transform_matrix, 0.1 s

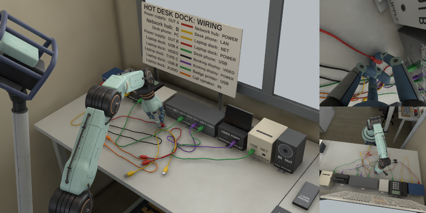R 584 134 15, 10 -20 -97, 40 -89 23, 20, tips 0 28 102, 13 7 148, -10 5 147. Base. Camera -495 -911 1179, 59 56 -58, 65 -75 -7
matrix: 0.910 0.402 0.100 0.584 0.414 -0.888 -0.202 0.134 0.008 0.226 -0.974 0.015; gripper: 0.020; thumb: 0.000 0.028 0.102; index: 0.013 0.007 0.148; middle: -0.010 0.005 0.147
base: 0.000 0.000 0.000

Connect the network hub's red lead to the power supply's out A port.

matrix: 0.907 0.409 0.102 0.581 0.422 -0.884 -0.201 0.130 0.008 0.226 -0.974 0.020; gripper: 0.022; thumb: 0.000 0.029 0.103; index: -0.011 0.005 0.135; middle: 0.016 0.006 0.132
